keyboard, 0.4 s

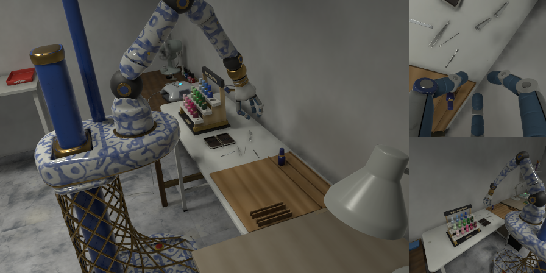R 148 612 1354, 30 95 10, 90 -32 31, 34, tips 0 -25 146, 22 13 147, -22 12 146. Base. Camera 778, -4 46 89, 100 9 0

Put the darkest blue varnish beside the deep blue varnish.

> d47 f26 s79 l2 x1
